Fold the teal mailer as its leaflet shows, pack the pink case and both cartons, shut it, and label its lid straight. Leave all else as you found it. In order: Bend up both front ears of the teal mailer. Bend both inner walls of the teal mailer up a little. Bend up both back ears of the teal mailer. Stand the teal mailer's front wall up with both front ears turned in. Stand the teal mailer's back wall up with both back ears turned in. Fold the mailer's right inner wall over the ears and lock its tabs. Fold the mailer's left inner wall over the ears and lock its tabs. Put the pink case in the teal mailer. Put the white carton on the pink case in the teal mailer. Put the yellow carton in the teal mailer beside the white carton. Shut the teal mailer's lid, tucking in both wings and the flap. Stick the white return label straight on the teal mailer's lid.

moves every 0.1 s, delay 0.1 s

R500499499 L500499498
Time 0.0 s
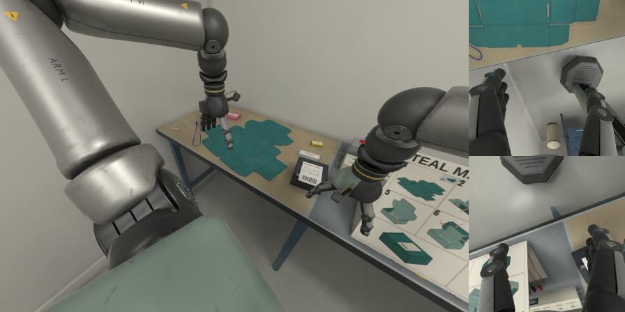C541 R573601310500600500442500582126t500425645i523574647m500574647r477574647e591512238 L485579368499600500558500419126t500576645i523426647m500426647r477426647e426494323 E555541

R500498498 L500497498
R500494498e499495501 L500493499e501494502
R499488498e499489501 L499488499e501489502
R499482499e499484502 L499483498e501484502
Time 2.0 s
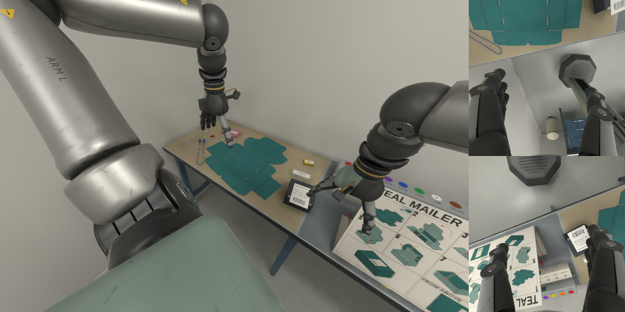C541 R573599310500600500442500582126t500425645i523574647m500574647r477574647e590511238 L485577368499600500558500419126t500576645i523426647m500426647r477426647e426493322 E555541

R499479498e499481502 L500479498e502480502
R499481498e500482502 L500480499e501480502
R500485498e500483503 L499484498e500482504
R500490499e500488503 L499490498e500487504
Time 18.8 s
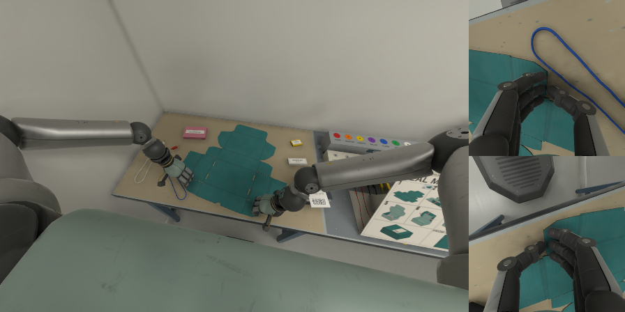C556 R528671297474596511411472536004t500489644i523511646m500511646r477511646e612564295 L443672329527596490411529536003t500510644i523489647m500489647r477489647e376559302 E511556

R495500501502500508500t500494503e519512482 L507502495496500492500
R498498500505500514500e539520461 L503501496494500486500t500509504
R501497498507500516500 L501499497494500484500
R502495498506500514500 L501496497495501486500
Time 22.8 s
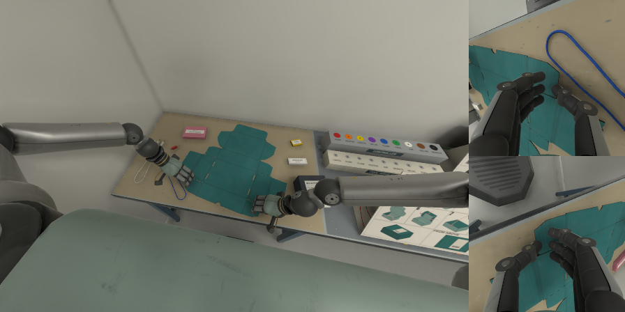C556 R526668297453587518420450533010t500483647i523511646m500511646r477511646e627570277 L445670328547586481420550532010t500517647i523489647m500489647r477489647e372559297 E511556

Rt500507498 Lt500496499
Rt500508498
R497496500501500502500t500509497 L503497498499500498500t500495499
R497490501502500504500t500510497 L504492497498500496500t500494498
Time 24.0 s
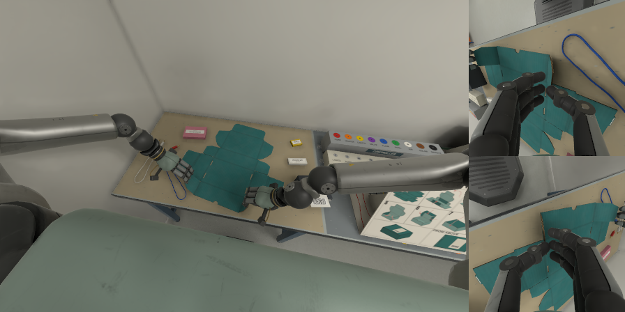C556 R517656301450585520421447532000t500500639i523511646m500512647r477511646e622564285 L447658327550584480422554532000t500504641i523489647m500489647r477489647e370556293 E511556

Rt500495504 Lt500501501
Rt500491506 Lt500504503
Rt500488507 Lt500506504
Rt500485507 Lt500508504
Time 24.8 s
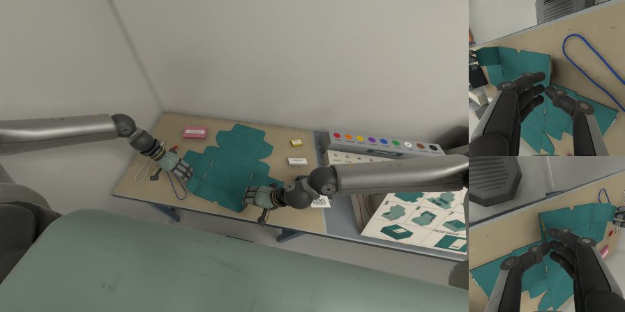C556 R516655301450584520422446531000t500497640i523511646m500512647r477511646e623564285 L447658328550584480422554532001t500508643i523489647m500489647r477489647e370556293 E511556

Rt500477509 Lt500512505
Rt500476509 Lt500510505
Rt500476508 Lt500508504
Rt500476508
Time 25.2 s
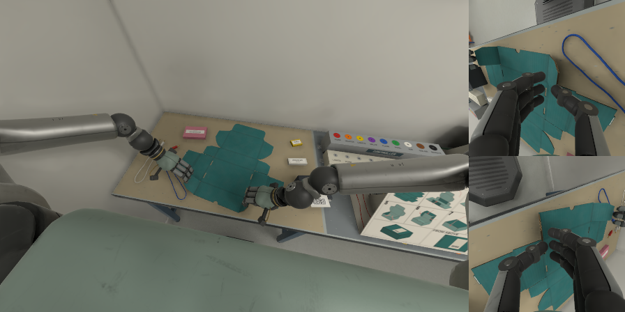C556 R517655301450584520422446531002t500491643i523511646m500511647r477511646e623563285 L447658328550584480422554532013t500519647i523489647m500489647r477489647e370556294 E511556

Rt500476507 Lt500500501
Lt500495500
Lt500491498
Rt500490503 Lt500488497
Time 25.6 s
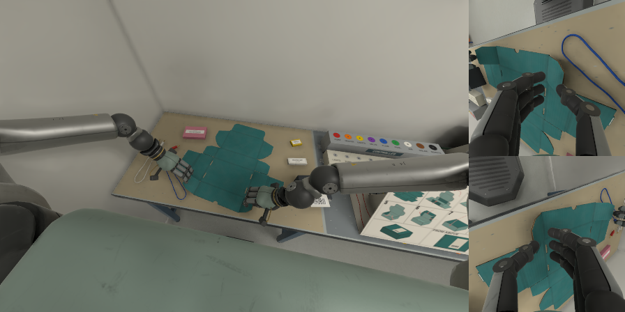C556 R518656301451585520421448532026t500467649i523511646m500511647r477511646e622563285 L446658328549585480421553532019t500525649i523489647m500489647r477489647e369556294 E511556

Rt500504501 Lt500486496
Rt500514499 Lt500485496
Rt500522498 Lt500486496
Rt500528496 Lt500488496
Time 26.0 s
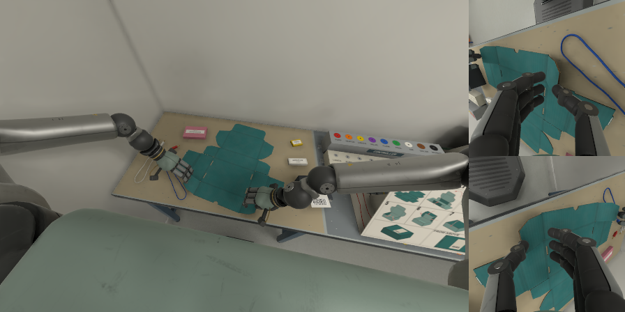C556 R518657301452586519421448532033t500461650i523511646m500511647r477511646e622564286 L447658328549585480421553532007t500513645i523489647m500489647r477489647e370556293 E511556

Rt500531494 Lt500492497
Rt500533492
Rt500529491 Lt500503503
Rt500522491 Lt500508505
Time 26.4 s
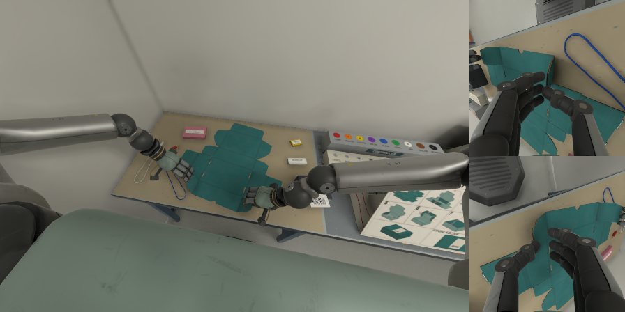C556 R517656301451585520421447532005t500489645i523511646m500511647r477511646e621564286 L447658327550584480422554532000t500500638i523489647m500487647r477489647e369556293 E511556

Rt500514494 Lt500512507
R498501500t500505498 Lt500515508
Rt500501500 Lt500518509
Rt500497502 Lt500520509
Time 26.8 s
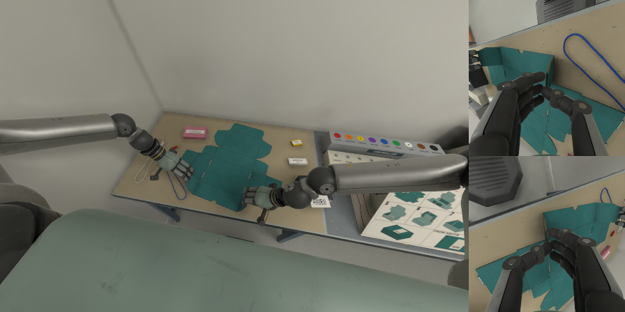C556 R516656301450584520422446532000t500500640i523511646m500513647r477511646e622565285 L447657327551584480423555532000t500501640i523489647m500487647r477489647e370556293 E511556

Rt500494502 Lt500522509
Rt500492503 Lt500524509
Rt500490504 Lt500525509
Rt500489504 Lt500525509
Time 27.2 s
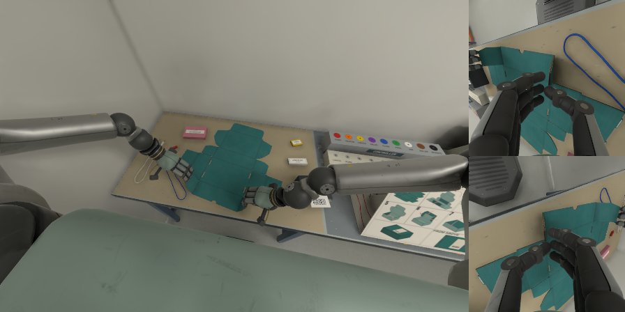C556 R516656302450584520422446531000t500496641i523511646m500512647r477511646e622565285 L447657328551584480422555532000t500506642i523489647m500488647r477489647e369556293 E511556

Rt500489505 Lt500525508
Rt500489505 Lt500524508
Rt500489505 Lt500522507
Rt500489505
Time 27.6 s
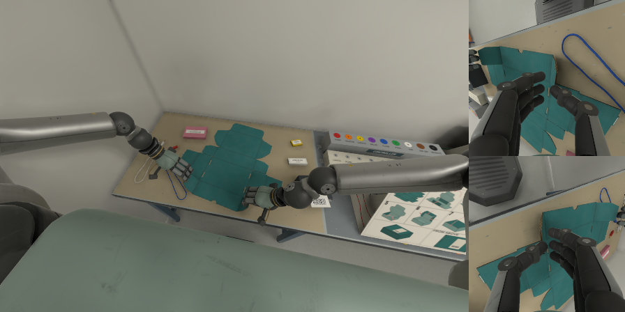C556 R517656302450584520422446531003t500491643i523511646m500511647r477511646e623564285 L446657328550585481421553532016t500522647i523489647m500489647r477489647e370556293 E511556

Lt500509503
Rt500491504 Lt500495500
Lt500484499
Rt500497502 Lt500477497
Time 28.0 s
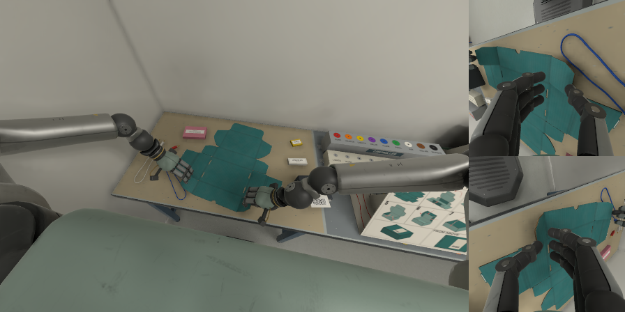C556 R517656301451585520421447532013t500481647i523511646m500511647r477511646e622564285 L446658328549585481421552532034t500541650i523489647m500489647r477489647e370556293 E511556

Rt500501501 Lt500472496
Rt500504500 Lt500468494
Rt500507499 Lt500466492
Rt500509498 Lt500466490
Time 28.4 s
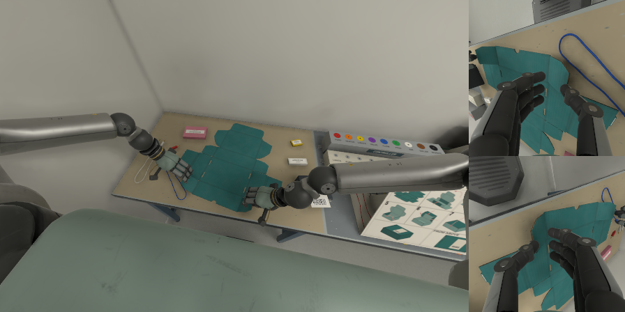C556 R518656301451585520421448532016t500478648i523511646m500511647r477511646e622564285 L446658328548586481420551532021t500527649i523489647m500489647r477489647e370556293 E511556

Rt500511497 Lt500469489
Rt500511497 Lt500476490
Rt500510497
Rt500508498 Lt500499500
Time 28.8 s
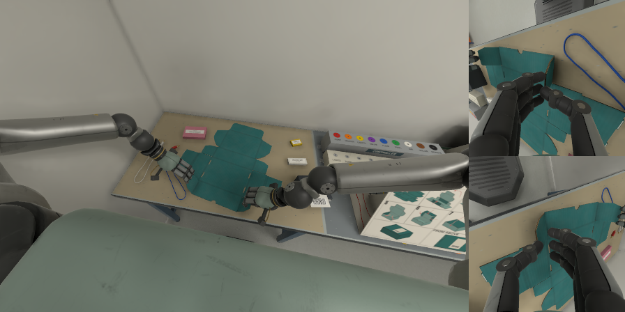C556 R517656301451585520421447532006t500488645i523511646m500511647r477511646e621564285 L447658327550584480422554532000t500496637i523488647m500486648r477489647e369556293 E511556

Lt500504503i500502500
Rt500501500 Lt500507504
Rt500498501 Lt500510506
Rt500495502 Lt500513507
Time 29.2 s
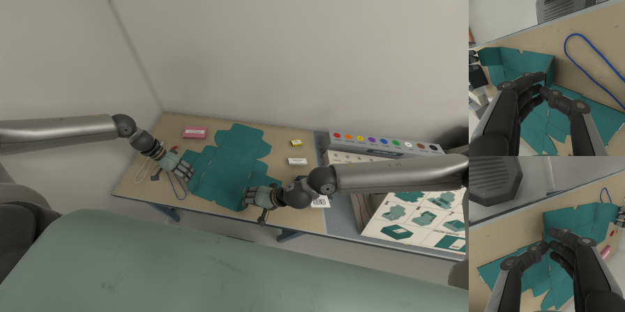C556 R516656301450584520422446532000t500495642i523511646m500511647r477511646e622564285 L448658327551584480422555532000t500497638i523489647m500486648r477489647e370556293 E511556

Rt500493503 Lt500515508
Rt500492504 Lt500518508
Rt500491504 Lt500520508
Rt500491504 Lt500522509
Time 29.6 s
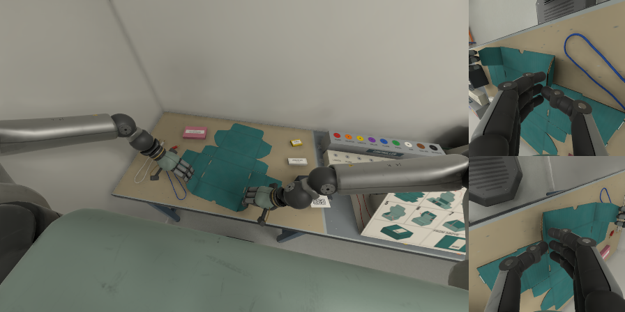C556 R517656301450584520422446531001t500493643i523511646m500511647r477511646e622564285 L447657327551584480423555532000t500501639i523489647m500487647r477489647e369556293 E511556

Rt500490504 Lt500523509
Rt500491504 Lt500523509
Rt500492504 Lt500523509i500499500
Rt500493503 Lt500523508
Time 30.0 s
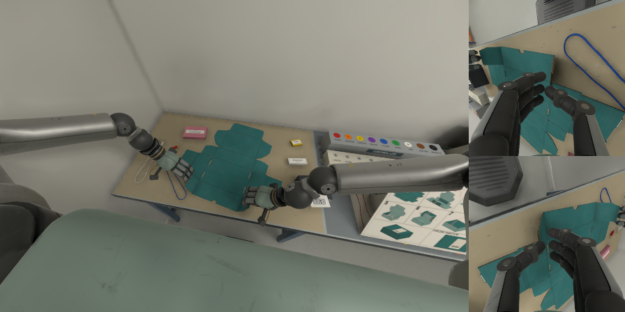C556 R517656302450584520422446532007t500486645i523511646m500511647r477511646e622564285 L447657328551584480422554532001t500507641i523489647m500489647r477489647e369556293 E511556

Lt500523508
Rt500497501 Lt500523508
Rt500500501 Lt500521507
Rt500503500
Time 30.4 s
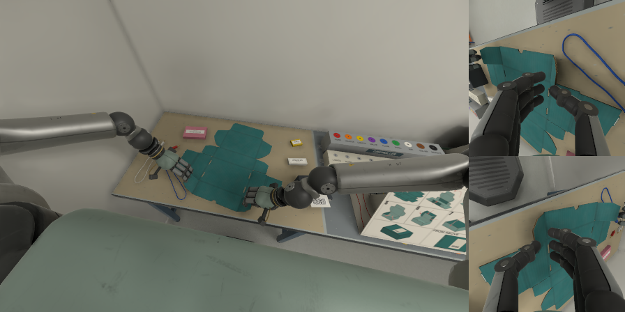C556 R517656302451585520421447532014t500480647i523511646m500511647r477511646e622564285 L446657328550585480422553532011t500518645i523489647m500489647r477489647e369556293 E511556

Rt500505499 Lt500513505
Rt500508499 Lt500500502
Rt500509498 Lt500489500
Rt500510498 Lt500480498
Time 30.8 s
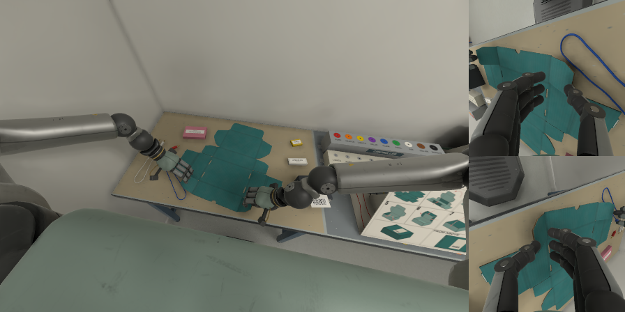C556 R517656301451585520421447532011t500482647i523511646m500511647r477511646e622564285 L446658328549585481421552532034t500540650i523489647m500489647r477489647e370556293 E511556

Rt500509498 Lt500474496
Lt500469494
Lt500467492
Lt500468491
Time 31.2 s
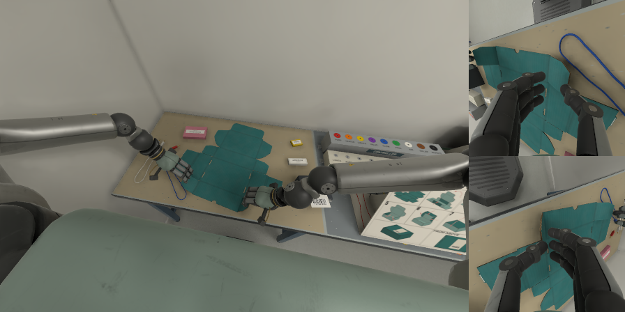C556 R517655301450585520422447531000t500496641i523511646m500511647r477511646e623564285 L446658328549585481421552532018t500524648i523489647m500489647r477489647e370556293 E511556

Rt500494503 Lt500473490
Rt500490505 Lt500482492
Rt500488506 Lt500492497
Rt500486506 Lt500499500
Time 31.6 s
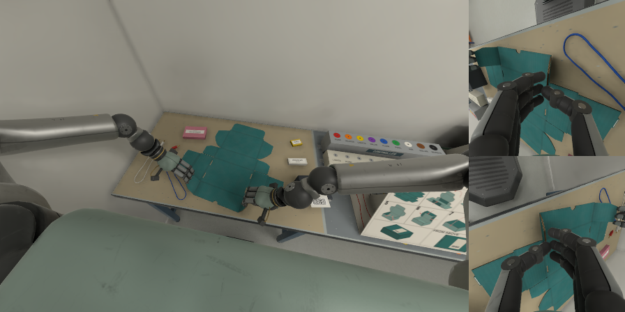C556 R516656301450584520422446531000t500497641i523511646m500512647r477511646e622564285 L447658327550584480422554532000t500498639i523489647m500486647r477489647e369556293 E511556

Rt500484507 Lt500503502
Rt500483507 Lt500507504
Rt500482507 Lt500509505
Rt500494502 Lt500511505
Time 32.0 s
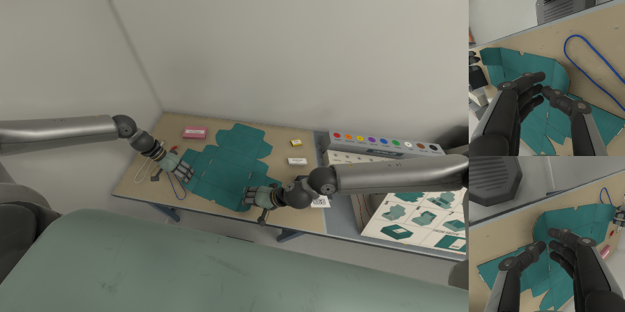C556 R516657301450584520422446532010t500484647i523511646m500511647r477511646e622565285 L448659327551584479422555532000t500503641i523489647m500487647r477489647e370556293 E511556

Rt500502499 Lt500509503
R503501497t500506498 L498500499t500507502
R510508494t500505498 L488507504
R517514492500500501500 L479514508e502501502
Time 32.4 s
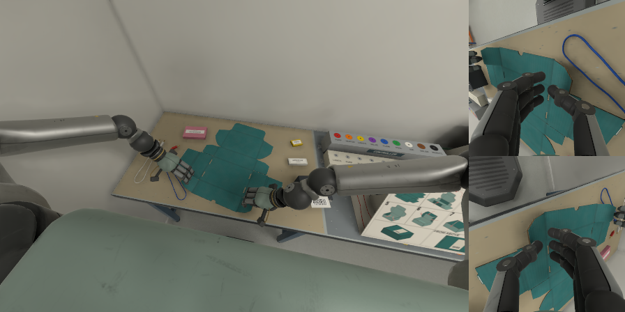C556 R518658300450584520422446531008t500486646i523511646m500511647r477511646e623566283 L445660327551584479423555532005t500511645i523489647m500489647r477489647e370557293 E511556

R521516491501500503500 L476516509499500497500e503501504
R521514491502500505500 L479514508498500495500
R515514493503500506500e516515468 L487514504498500495500
R506514496502500505500e509518477 L496514500499500496500
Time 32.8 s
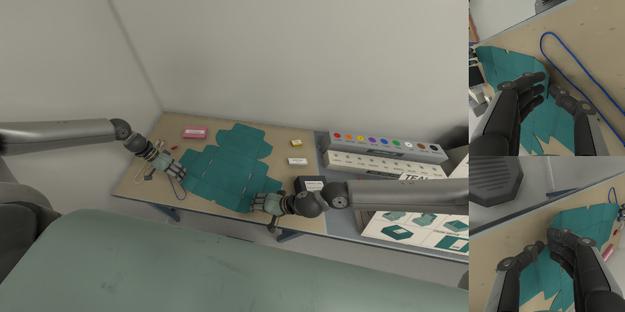C556 R525665297445580522425440530007t500487645i523511646m500511647r477511646e632571270 L437667331556580477426560530006t500512645i523489647m500489647r477489647e371558295 E511556

R497509500e500514493 L504508498
R491503503 L509502496
R489496504 L510496495
R490491504 L509491495
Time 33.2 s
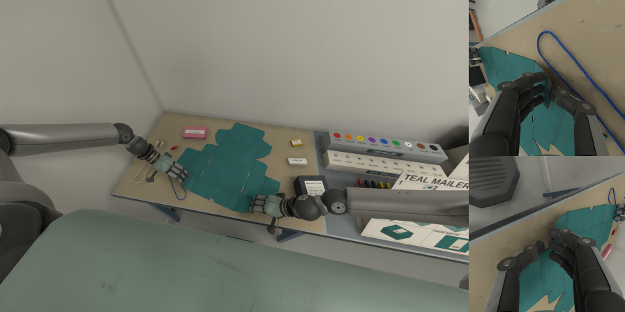C556 R522666299443579523427439530006t500487645i523511646m500510646r477510646e631575269 L439668330557579477427562530006t500512645i523489647m500489647r477489647e371559295 E511556

R490484503499500497500r500502501 L511484495501500503500
R487479504498500495500 L514479494502500505500
R483479507498500495500 L518478492502500505500
R479481509498500495500e474486536 L522480490502500505500
